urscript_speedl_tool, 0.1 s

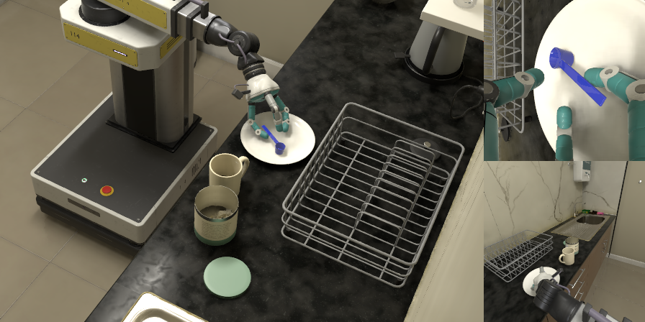R 173 1305 1323, 39 55 -74, -13 82 55, 47, tips 0 -32 146, 28 15 147, -27 16 146. Camera 1344, 5 73 68, 100 -6 0

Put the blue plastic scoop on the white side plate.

speedl(in_tool([-0.009, -0.086, -0.062, 0.00, 0.00, 0.00]), a=5)
rq_move(171)
set_thumb([0.000, 0.000, 0.000])
set_index([0.000, 0.000, 0.000])
set_middle([0.000, 0.000, 0.000])
